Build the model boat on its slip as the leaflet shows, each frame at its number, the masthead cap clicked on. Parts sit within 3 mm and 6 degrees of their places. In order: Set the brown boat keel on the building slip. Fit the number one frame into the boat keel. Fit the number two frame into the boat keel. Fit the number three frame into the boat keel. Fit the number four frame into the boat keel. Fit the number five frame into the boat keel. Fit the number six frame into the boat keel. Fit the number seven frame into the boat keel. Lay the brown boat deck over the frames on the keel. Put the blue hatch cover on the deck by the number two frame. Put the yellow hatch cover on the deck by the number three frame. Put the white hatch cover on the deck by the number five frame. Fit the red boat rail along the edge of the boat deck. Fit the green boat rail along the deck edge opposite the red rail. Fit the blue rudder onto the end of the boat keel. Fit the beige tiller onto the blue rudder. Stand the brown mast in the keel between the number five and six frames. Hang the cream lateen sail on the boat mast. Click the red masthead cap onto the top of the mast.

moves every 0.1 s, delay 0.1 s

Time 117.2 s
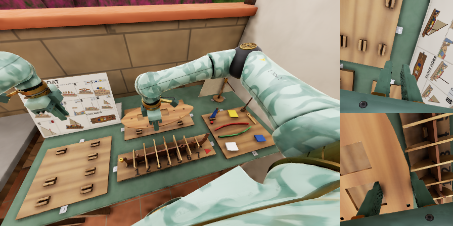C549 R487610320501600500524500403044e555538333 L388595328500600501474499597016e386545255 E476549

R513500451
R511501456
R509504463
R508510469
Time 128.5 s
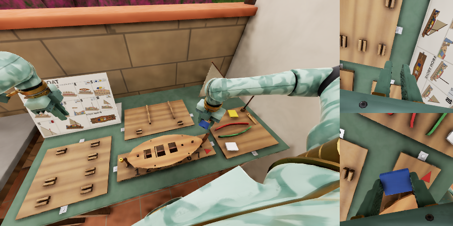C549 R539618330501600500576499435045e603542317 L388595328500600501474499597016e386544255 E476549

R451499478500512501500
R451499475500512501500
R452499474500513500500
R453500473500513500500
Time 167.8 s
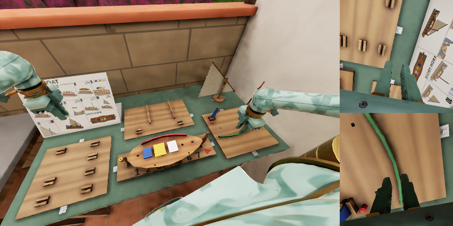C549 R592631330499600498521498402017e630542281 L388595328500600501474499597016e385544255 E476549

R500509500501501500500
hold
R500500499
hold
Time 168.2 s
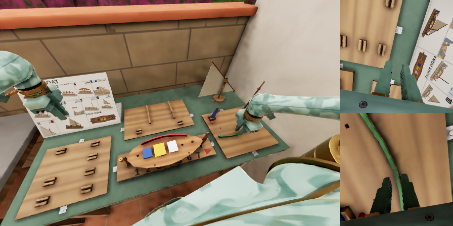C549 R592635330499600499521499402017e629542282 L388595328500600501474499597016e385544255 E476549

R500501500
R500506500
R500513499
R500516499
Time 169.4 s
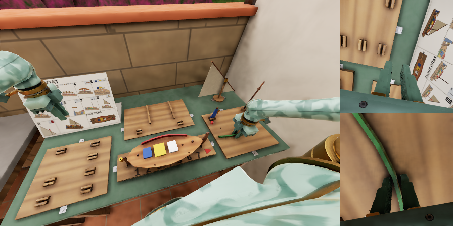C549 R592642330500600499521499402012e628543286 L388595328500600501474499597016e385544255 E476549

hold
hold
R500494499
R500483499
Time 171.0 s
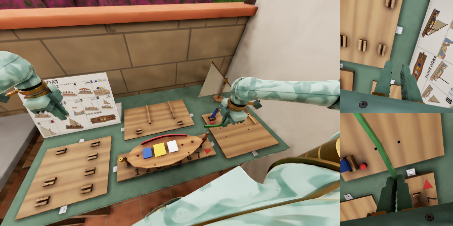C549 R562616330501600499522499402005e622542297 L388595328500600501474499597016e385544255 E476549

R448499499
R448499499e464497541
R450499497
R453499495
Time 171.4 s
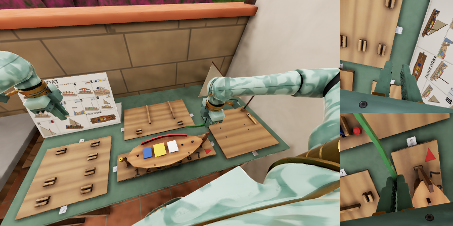C549 R540616329501600499522499402005e607541314 L388595328500600501474499597016e385544255 E476549

R457500490
R460500486
R463499480
R465499474
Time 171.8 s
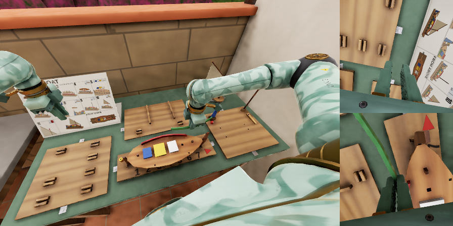C549 R523616324501600499521499402005e592541324 L388595328500600501474499597016e385544255 E476549

R468499468
R471500462
R473500458
R475500455
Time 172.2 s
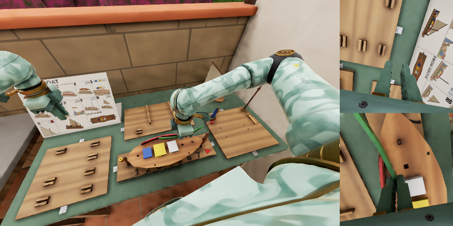C549 R511616309501600500521499402005e576541330 L388595328500600501474499597016e385544255 E476549

R477501456
R479503461
R482506467
R486508473
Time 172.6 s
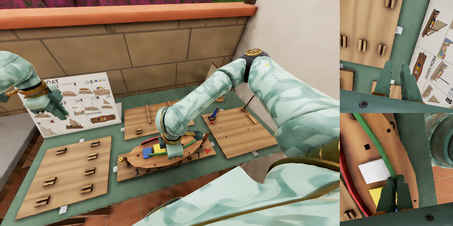C549 R502618293501600500522500402005e558543333 L388595328500600501474499597016e386544255 E476549

R490510481
R495511490
R499509496
hold
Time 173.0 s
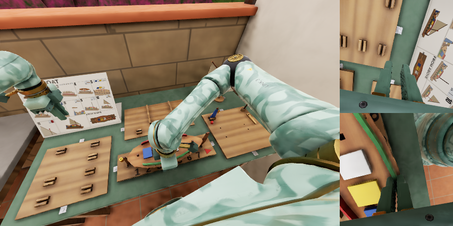C549 R499622288501600499522499402005e552547333 L388595328500600501474499597016e386544255 E476549

R500501500
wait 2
R500500500
R500502501500501500500
R500504501
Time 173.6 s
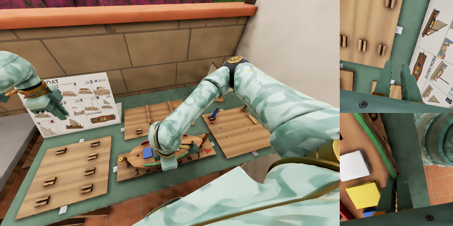C549 R499622288501600500521499402005e552547333 L388595328500600501474499597016e385544255 E476549

R500506500
R501505499
R500504500
R500503500
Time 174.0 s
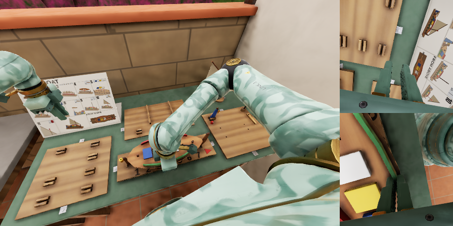C549 R499625288501600499521499402005e552549332 L388595328500600501474499597016e386544255 E476549

hold
R500501501500500500500
hold
hold
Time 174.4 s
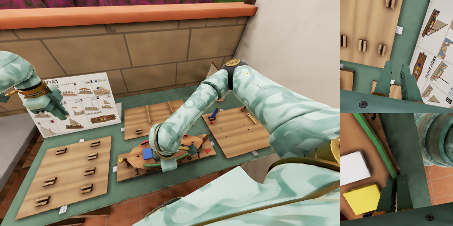C549 R499625288502600499521499402005e552549332 L388595328500600501474499597016e386544255 E476549

R501501502
R502501502
R503501502
R503501502
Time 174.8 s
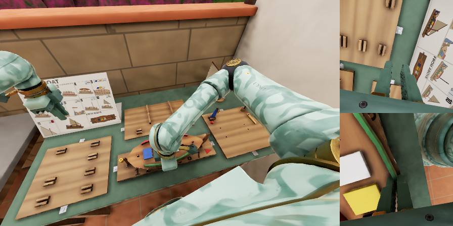C549 R500625288501600499521499402005e552549333 L388595328500600501474499597016e386544255 E476549

hold
R502501502500500500512
hold
hold
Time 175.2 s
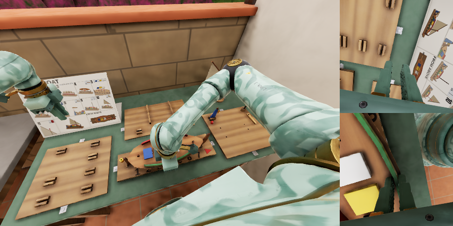C549 R500625288501600499521498402017e553549332 L388595328500600501474499597016e386544255 E476549

hold
R500497499
R500488499
R500478499
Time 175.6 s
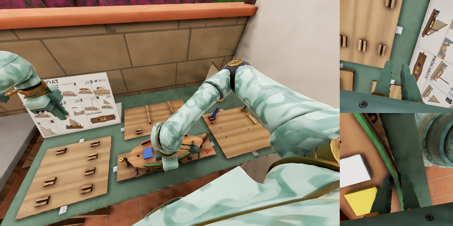C549 R500623288501600499521499402017e553548333 L388595328500600501474499597016e386544255 E476549

R500471503
R500470509
R500476516500499499500
R501483524
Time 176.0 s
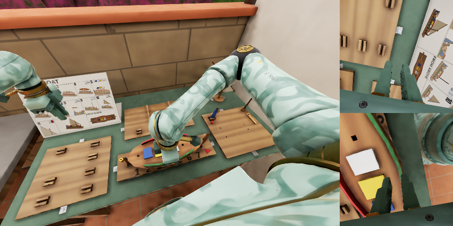C549 R500612292502600499521499402017e556538333 L388595328500600501474499597016e386544255 E476549

R503491529
R506497533
R513500534500499500500
R520500535
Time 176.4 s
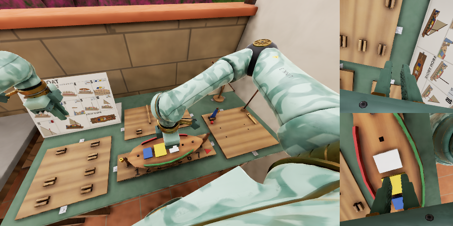C549 R502610303502600499522498402017e563536333 L388595328500600501474499597016e386544255 E476549

R529500536
R535499536501499500500
R540499534
R541500532
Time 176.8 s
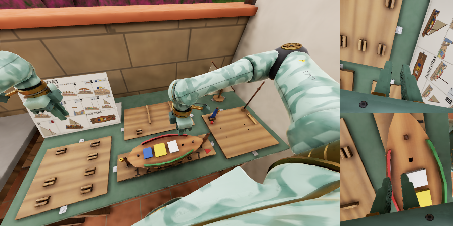C549 R514610318501600499523498403017e580537329 L388595328500600501474499597016e385544255 E476549

R542500531
R542499532500499500500
R542499532
R542500532501499500500
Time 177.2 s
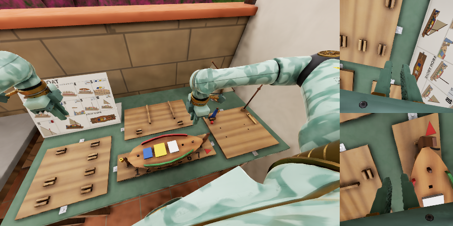C549 R534610334500600498524498403017e602539318 L388595328500600501474499597016e385544255 E476549

R541500532
R542501532
R542501531500499499500
R541501531
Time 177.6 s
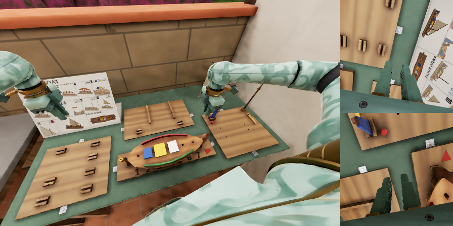C549 R551610347500600498526498403017e611540311 L388595328500600501474499597016e385544255 E476549

R537502529
R534503526501499500500
R527504521
R521506516
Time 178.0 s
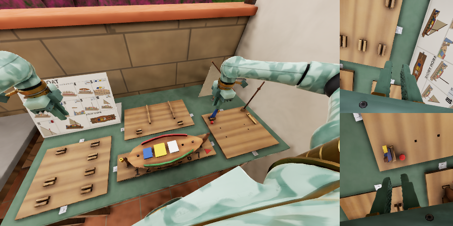C549 R565612358500600498527498404017e613541308 L388595328500600501474499597016e385544255 E476549

R512509509
R505510504
R501506501
hold
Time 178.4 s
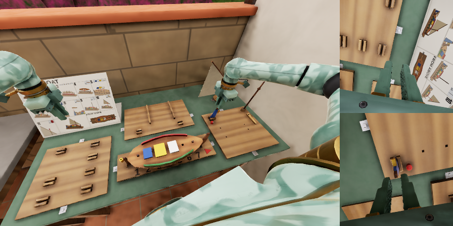C549 R569615361500600499527499404017e613542308 L388595328500600501474499597016e385544255 E476549

R500500499
hold
R500501499
R500508500
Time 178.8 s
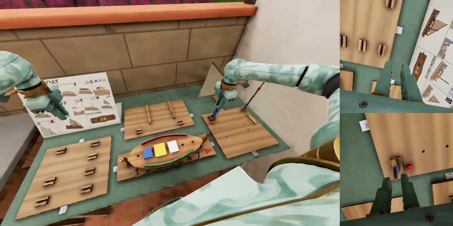C549 R569616361500600499527499404017e613542308 L388595328500600501474499597016e385544255 E476549

R500517500
R500520500
R500518499
R500512499
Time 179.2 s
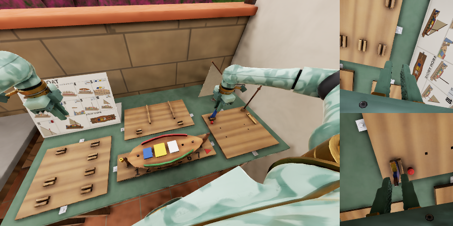C549 R569623361500600499527499404017e612544309 L388595328500600501474499597016e385544255 E476549

R500506499
R500502500
hold
hold
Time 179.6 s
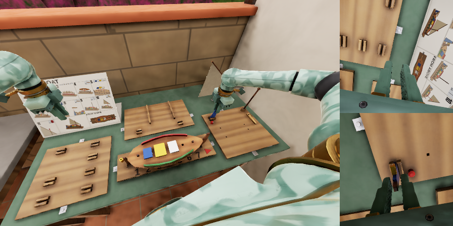C549 R569625361500600499527499404017e612545310 L388595328500600501474499597016e385544255 E476549

R500499499500500499483
hold
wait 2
R500498500
R501488500
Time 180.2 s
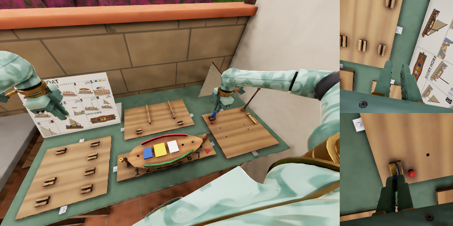C549 R569625361501600499527499404006e611545310 L388595328500600501474499597016e385544255 E476549

R500476499
R499463498e505486496
R497455498e505486495
R493452496e503488497
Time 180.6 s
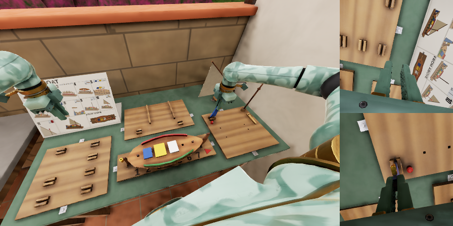C549 R568613361501600499527499404006e614540308 L388595328500600501474499597016e385544255 E476549

R489456493
R484463490
R479471488
R473481485
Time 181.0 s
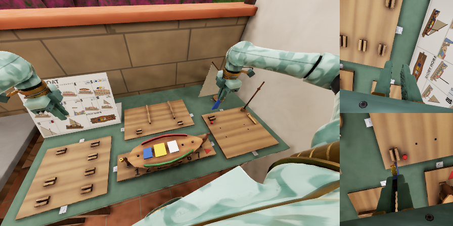C549 R563597358501600499527499404006e613537308 L388595328500600501474499597016e385544255 E476549

R468490482
R462496478
R457498475
R455499474500500501500
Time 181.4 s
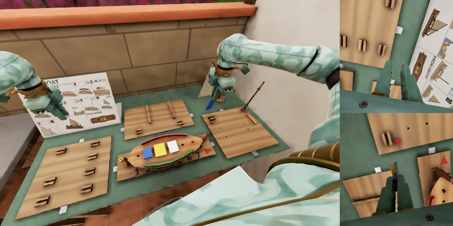C549 R549593350502600499527499404006e608535313 L388595328500600501474499597016e385544255 E476549

R454500473
R454500473e472492520
R454500473e469490520
R454499473
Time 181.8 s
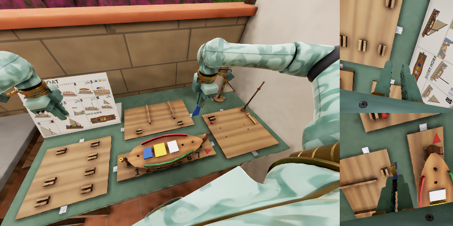C549 R530593339502600500527499404006e596532321 L388595328500600501474499597016e385544255 E476549

R454500473
R454500473
R454500474
R454499474
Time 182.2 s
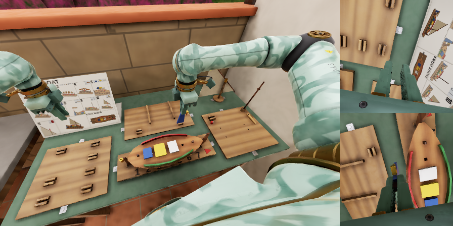C549 R511593328502600500527499404006e579529329 L388595328500600501474499597016e386544255 E476549

R454499473
R453499473
R453500473
R454499474
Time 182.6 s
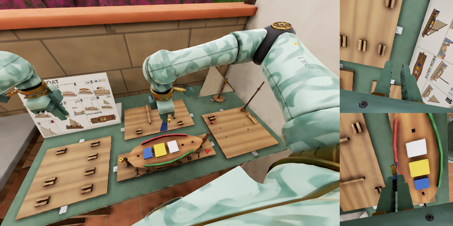C549 R491593317502600500527499404006e557526332 L388595328500600501474499597016e386544255 E476549

R453499473
R453499473
R454500474
R455499474
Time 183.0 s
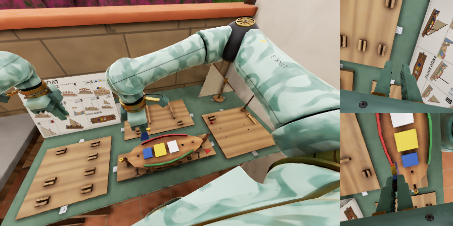C549 R474593307503600500527499404006e540525330 L388595328500600501474499597016e386544255 E476549

R456500475
R459502477
R464505480
R470512484
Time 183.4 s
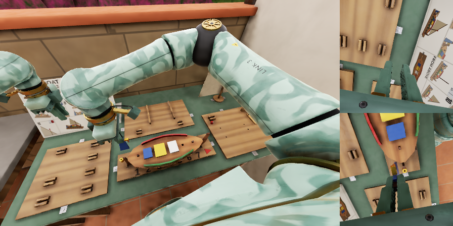C549 R454594296503600500527499404006e517526321 L388595328500600501474499597016e386544255 E476549

R475521487
R482529491
R488533494
R493531497
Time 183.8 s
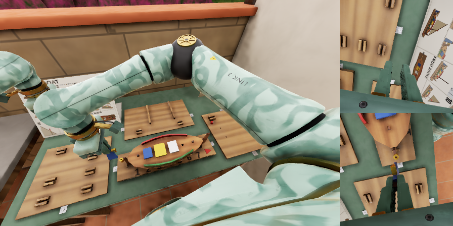C549 R445604291502600500527499404006e508534317 L388595328500600501474499597016e386544255 E476549

R497527499500500501500
R499521500
R500515499
R500508500
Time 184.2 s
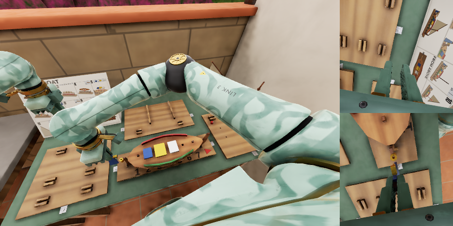C549 R443614290502600500527499404006e507540316 L388595328500600501474499597016e386544255 E476549

hold
hold
R501499500
hold
R503500500
